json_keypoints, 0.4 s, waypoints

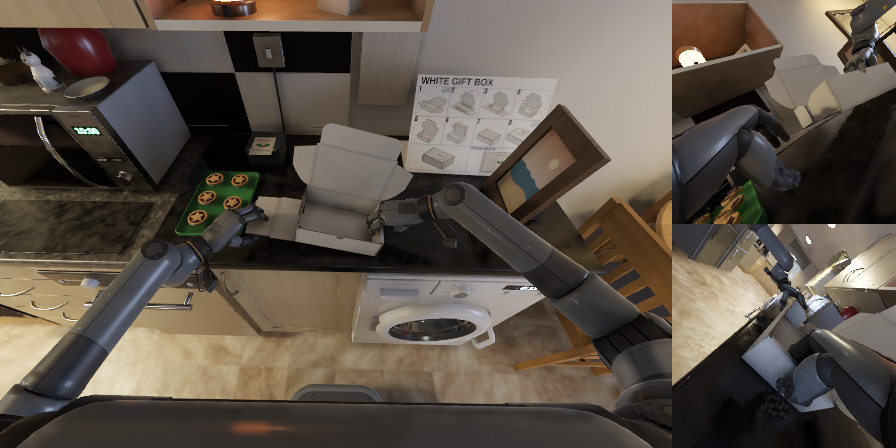R 530 -113 31, 20 32 -93, 1 95 32, 3, tips 16 41 121, 25 61 124, 6 60 123, -14 43 58. L 524 220 51, 57 -47 -68, -53 42 -74, 47, tips 17 -15 124, 26 -78 125, 6 -79 124, -13 -40 67. Base. Head 1 52. Camera 119 0 590, 61 1 -79, 1 -100 0
{"right": {"points": [506.0, -151.1, 142.5, 529.8, -124.0, 27.5, 530.0, -102.2, 35.0], "thumb": [15.7, 41.0, 120.8], "index": [24.7, 60.7, 124.3], "middle": [5.6, 60.3, 122.8], "ring": [-13.5, 42.7, 57.5]}, "left": {"points": [456.4, 276.0, 131.9, 506.8, 233.8, 26.1, 542.2, 205.8, 75.1], "thumb": [17.0, -15.3, 123.7], "index": [26.4, -78.1, 124.6], "middle": [5.6, -78.8, 124.3], "ring": [-13.1, -40.4, 66.9]}, "base": [0.0, 0.0, 0.000], "head": [0.014, 0.914]}

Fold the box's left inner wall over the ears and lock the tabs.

{"right": {"points": [511.3, -117.8, 128.9, 528.4, -120.3, 9.7, 528.8, -100.3, 11.1], "thumb": [20.1, 64.6, 109.3], "index": [23.7, 46.0, 119.0], "middle": [5.6, 48.3, 117.5], "ring": [-13.3, 41.8, 56.5]}, "left": {"points": [478.3, 263.0, 157.7, 526.2, 221.6, 50.5, 562.5, 192.7, 98.6], "thumb": [17.1, -14.9, 124.1], "index": [26.4, -78.5, 123.9], "middle": [5.6, -78.6, 124.2], "ring": [-13.1, -40.4, 67.4]}, "base": [0.0, 0.0, 0.001]}
